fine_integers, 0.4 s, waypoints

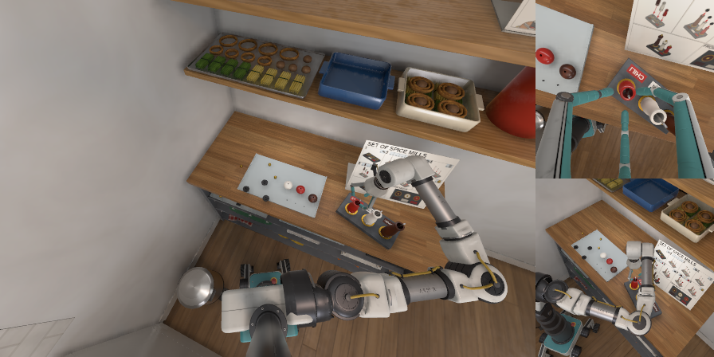R 380 -478 173, 11 -6 -99, -63 -78 -3, 50, tips 0 -31 199, 27 16 200, -27 16 199. Base. Camera 65 -18 1012, 48 -4 -87, -10 -100 -1
38015,-47799,17348,29387,-10445,1926,4981,0,-3119,19921,2706,1610,19950,-2691,1586,19946,0,0,0

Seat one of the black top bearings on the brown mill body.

42543,-31981,15366,29442,-10470,1209,5019,0,-3114,19917,2733,1613,19946,-2707,1606,19939,0,12,0
